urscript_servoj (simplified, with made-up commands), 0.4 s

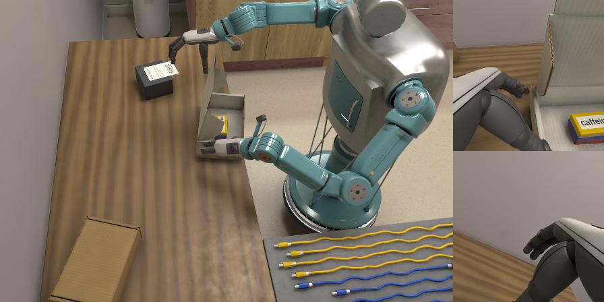R joints 97 19 -56 89 24 -93 72, 704 -117 1074, 44 9 -89, 85 -36 38, 90, tips 11 -25 117, 21 79 125, 4 80 126. L joints 61 26 -37 91 60 -64 45, 627 67 874, -11 -66 -74, -99 12 4, 96, tips 14 12 123, 21 -101 126, 4 -107 125. Torso joints 188. Base. Camera 948 870 1940, -24 -57 -79, -95 32 6
right: servoj([1.6925, 0.3385, -0.9838, 1.5499, 0.4206, -1.6204, 1.2532])
right: rq_move(17)
right: set_thumb([0.011, -0.025, 0.117])
right: set_index([0.021, 0.079, 0.125])
right: set_middle([0.004, 0.080, 0.126])
left: servoj([1.0667, 0.4584, -0.6395, 1.5915, 1.0427, -1.1234, 0.7902])
left: rq_move(0)
left: set_thumb([0.014, 0.012, 0.123])
left: set_index([0.021, -0.101, 0.126])
left: set_middle([0.004, -0.107, 0.125])
set_torso([0.188])
set_base([0.000, 0.000, 0.0000])

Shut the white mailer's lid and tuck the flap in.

right: servoj([1.6914, 0.3378, -0.9846, 1.5493, 0.4198, -1.6197, 1.2538])
right: rq_move(16)
right: set_thumb([0.011, -0.031, 0.114])
right: set_middle([0.004, 0.079, 0.126])
left: servoj([1.1264, 0.4012, -0.6509, 1.3798, 1.2515, -1.1419, 0.4536])
left: set_thumb([0.015, 0.012, 0.123])
left: set_index([0.021, -0.105, 0.124])
